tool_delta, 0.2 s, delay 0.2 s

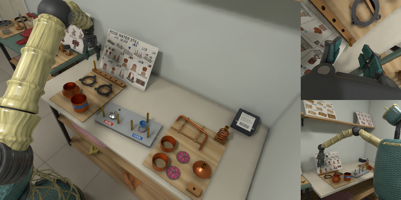R -360 772 1138, -1 100 0, -100 -1 4, 60. Base. Camera 913, 4 72 69, 100 -5 0

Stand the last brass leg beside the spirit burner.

R500499513500500501477 B500500500
